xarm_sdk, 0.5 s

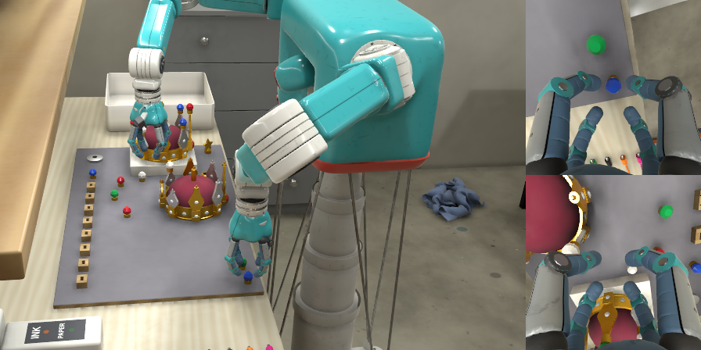R 432 -143 124, -1 1 -100, 50 -87 -2, 38, tips 0 -26 123, 25 0 123, 0 25 123, -26 0 123. L 261 257 54, 0 0 -100, -87 -50 0, 39, tips 0 26 123, 26 0 123, 0 -26 123, -26 0 123. Base. Camera 485 1355 819, -19 -87 -45, -98 19 5
right.set_servo_cartesian([432.1, -142.9, 124.0, -178.9, 0.2, 30.0])
right.set_gripper_position(254)
right.move_thumb(0.0, -25.7, 123.1)
right.move_index(25.3, 0.0, 123.0)
right.move_middle(0.0, 25.4, 123.1)
right.move_ring(-25.7, 0.0, 123.0)
left.set_servo_cartesian([260.8, 257.4, 53.7, 179.9, -0.1, -60.1])
left.set_gripper_position(261)
left.move_thumb(0.0, 26.2, 123.4)
left.move_index(26.1, 0.0, 123.3)
left.move_middle(0.0, -26.0, 123.3)
left.move_ring(-25.8, 0.0, 123.2)
base.move(0.0, 0.0, 0.0)

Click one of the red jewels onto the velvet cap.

right.set_servo_cartesian([500.8, -182.0, 70.5, -179.1, 0.0, 29.9])
right.set_gripper_position(255)
right.move_thumb(0.0, -25.5, 123.0)
right.move_index(25.5, 0.0, 123.1)
right.move_middle(0.0, 25.7, 123.2)
right.move_ring(-25.6, 0.0, 122.9)
left.set_servo_cartesian([260.7, 257.4, 53.4, 179.9, -0.1, -60.1])
left.set_gripper_position(262)
left.move_thumb(0.0, 26.6, 123.0)
left.move_index(26.7, 0.0, 122.7)
left.move_middle(0.0, -26.1, 123.3)
left.move_ring(-25.7, 0.0, 123.3)
base.move(-0.2, 0.0, 0.0)
